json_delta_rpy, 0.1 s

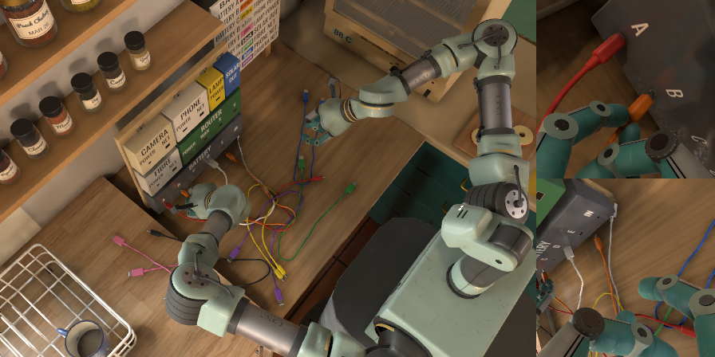R 520 -210 169, 58 27 -77, -69 -33 -64, 31, tips 0 28 103, 18 10 147, -18 11 147. L 656 96 49, 64 -1 -76, 76 -1 64, 14, tips 0 -28 100, 8 -1 144, -9 -1 144. Base. Camera 148 435 1333, 27 -36 -89, -77 -64 2

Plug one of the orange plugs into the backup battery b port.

{"left": {"position": {"x": 0.1, "y": -0.8, "z": -0.7}, "grip": 0.08}}
